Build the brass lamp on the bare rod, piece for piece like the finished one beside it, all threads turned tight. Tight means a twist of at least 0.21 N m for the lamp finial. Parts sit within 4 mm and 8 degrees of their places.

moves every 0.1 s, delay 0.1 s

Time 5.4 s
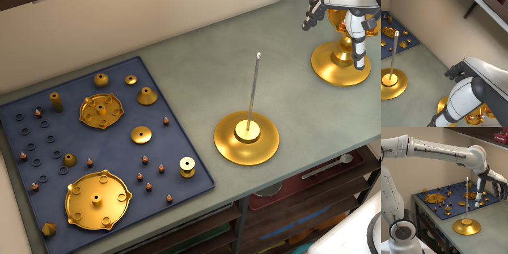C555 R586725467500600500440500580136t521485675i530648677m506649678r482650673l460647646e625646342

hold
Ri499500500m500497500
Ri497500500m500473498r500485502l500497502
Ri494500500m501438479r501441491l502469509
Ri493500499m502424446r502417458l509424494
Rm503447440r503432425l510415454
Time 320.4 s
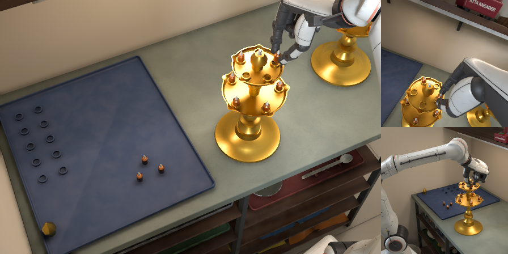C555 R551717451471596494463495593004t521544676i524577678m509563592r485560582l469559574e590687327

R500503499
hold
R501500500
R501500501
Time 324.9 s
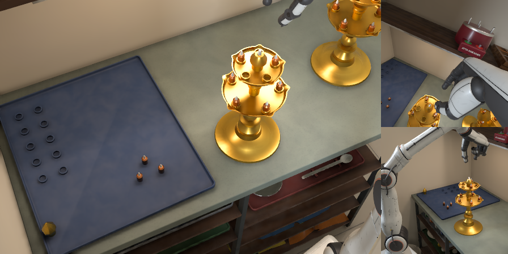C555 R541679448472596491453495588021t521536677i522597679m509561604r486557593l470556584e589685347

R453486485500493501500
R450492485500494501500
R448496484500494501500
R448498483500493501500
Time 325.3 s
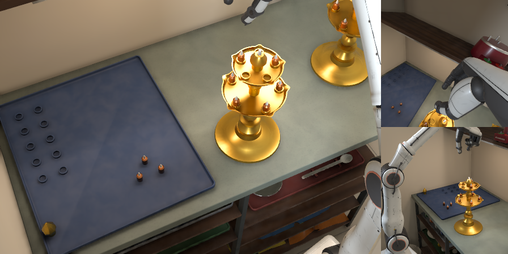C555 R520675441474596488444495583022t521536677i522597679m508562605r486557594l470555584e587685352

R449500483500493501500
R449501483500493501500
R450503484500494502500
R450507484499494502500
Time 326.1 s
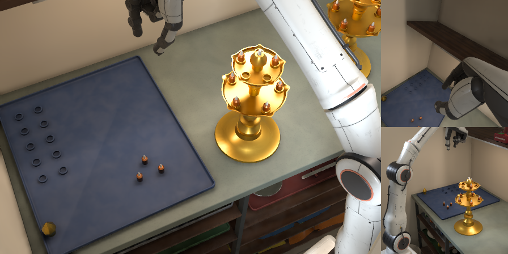C555 R478686428478596483429496570021t521537677i522597679m508562605r486557594l470555584e579686358

R484549495500494502500
R492552497500494502500
R498553500500495501500
R501553501500495501500
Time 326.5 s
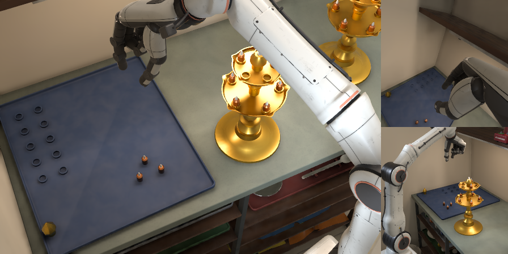C555 R473708426479596481422495563021t521537677i522597679m508562605r486557594l470555584e584685352

R502555501500494501500
R502554501500494501500
R502555501500494500500
R502554501500494500500
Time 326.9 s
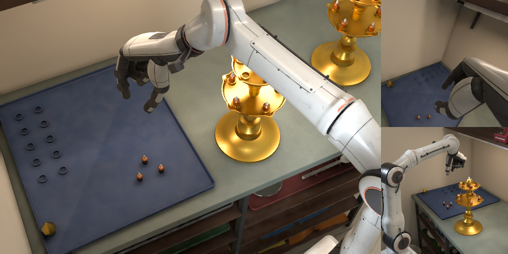C555 R473732426480596478417495555021t521537677i522597679m508562605r486557594l470555584e586685350

R502554500500494500500
R501553500500495500500
R501553500500495500500
R500552499500495500500
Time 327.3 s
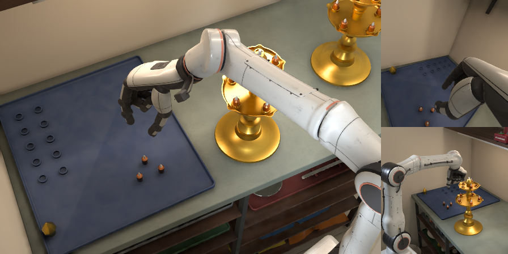C555 R473757426483596476412496547021t521537677i522597679m508562605r486557594l470555584e584686353

R499548494500496501500
R497543490500497501500
R496531489
R497520491501500500500
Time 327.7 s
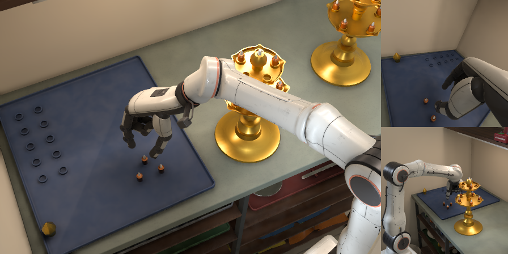C555 R472775423483595475410495543021t521537677i522597679m508562605r486557594l470555584e581686356

R499508495
hold
R501498500
hold
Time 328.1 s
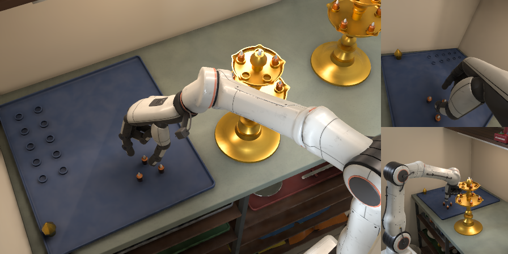C555 R471778422483596476410495543021t521537677i522597679m508562605r486557594l470555584e581686356

R501501497i501499500
R499505490500501500500m499500500
R497510485
R497516485500501500500
R498519489
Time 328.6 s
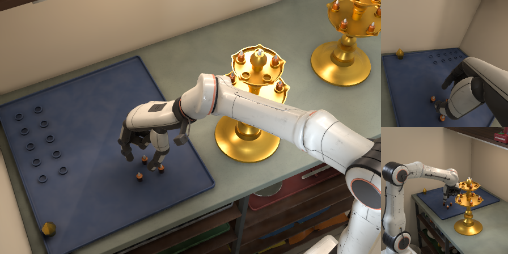C555 R470782416483596476410495544021t521537677i523597679m508561605r486557594l470555584e581686354

R499519493
R499515496
R500508499
hold
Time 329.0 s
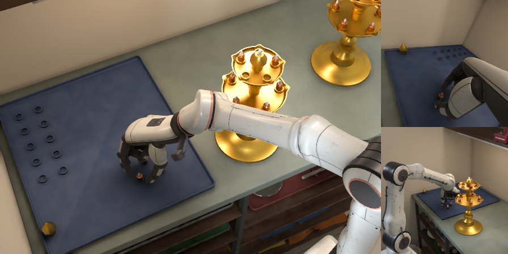C555 R469789414483596476410495544021t521537677i523597679m508561605r486557594l470555584e580686356

hold
Rt500505500i500494500
Rt500506500
Rt500506500i500494500
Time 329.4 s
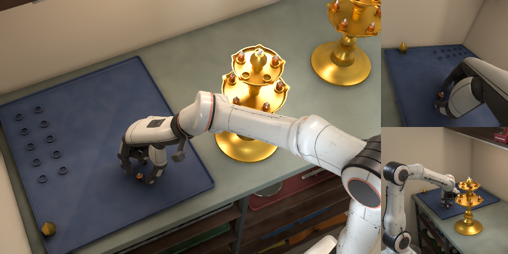C555 R469789415483596476410495544015t522540677i523593679m508561605r486557594l470555584e580686355

Rt500505500i500493500
Rt500505500i501493500
Rt500505499i501493499
Rt500505499i501493499
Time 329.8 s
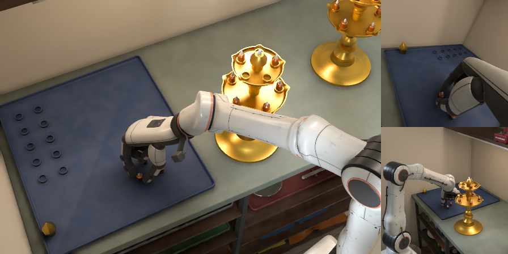C555 R469789415483596476410495544005t522547677i524585679m508561605r486557594l470555584e580686355

Rt500504500i500494500
Rt500499500i499499500
Rt500504499i500496498m500500498r500501499l501500499
Rt501509497i501491496m501500495r500500496l501500496
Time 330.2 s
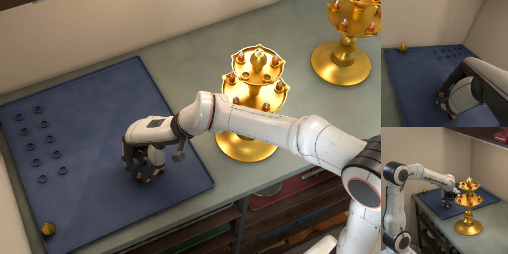C555 R469789415483596476410495544003t522547677i524581678m508562605r486557593l470556584e580686355

Rt501512496i501490496r500500496
Rm501500495r500500496l501501496
Rt501512497i501489497m501500496r500500496l501501496
Rm500500496r500500496
